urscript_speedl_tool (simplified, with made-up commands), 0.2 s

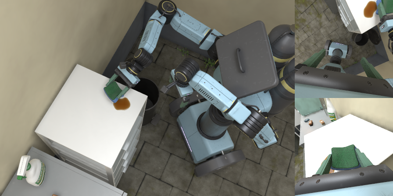R -51 1384 596, -63 54 -56, -67 0 74, 69. L 219 1217 522, 0 100 0, -35 0 94, 110. Camera 2312, 7 92 37, 100 -8 0

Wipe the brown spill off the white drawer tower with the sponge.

right: speedl(in_tool([0.000, 0.000, 0.000, 0.00, 0.00, 0.00]), a=5)
right: rq_move(98)
left: speedl(in_tool([0.000, 0.000, 0.000, 0.00, 0.00, 0.00]), a=5)
left: rq_move(0)
